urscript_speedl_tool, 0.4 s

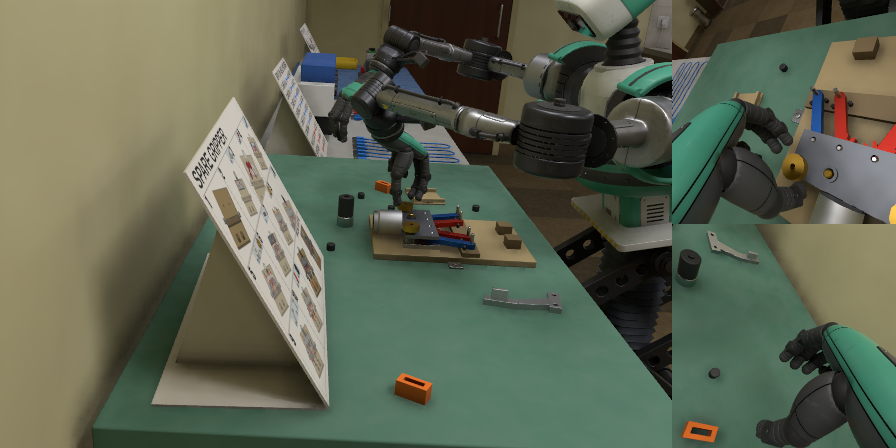R 68 318 1439, 0 100 1, -86 1 -50, 67, tips 15 6 125, 21 88 126, 4 88 126, -12 88 122, -28 90 109. L 154 378 1199, 0 100 -1, -67 0 -75, 41, tips 15 -19 124, 23 -75 125, 6 -74 125, -9 -40 66, -21 -39 59. Base. Camera 446, 2 35 94, 100 -5 0

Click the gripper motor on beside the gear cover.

speedl(in_tool([0.000, 0.000, 0.000, 0.00, 0.00, 0.00]), a=5) # right
rq_move(79) # right
set_thumb([0.000, 0.000, 0.000]) # right
set_index([0.000, 0.000, 0.000]) # right
set_middle([0.000, 0.000, 0.000]) # right
set_ring([0.000, 0.000, 0.000]) # right
set_little([0.000, 0.000, 0.000]) # right
speedl(in_tool([-0.120, 0.093, -0.060, 0.00, 0.01, -0.88]), a=5) # left
rq_move(148) # left
set_thumb([0.000, 0.000, 0.000]) # left
set_index([0.000, 0.000, 0.000]) # left
set_middle([0.000, 0.000, 0.000]) # left
set_ring([0.000, 0.000, 0.000]) # left
set_little([0.000, 0.000, 0.000]) # left
set_base([0.000, 0.000, 0.000])
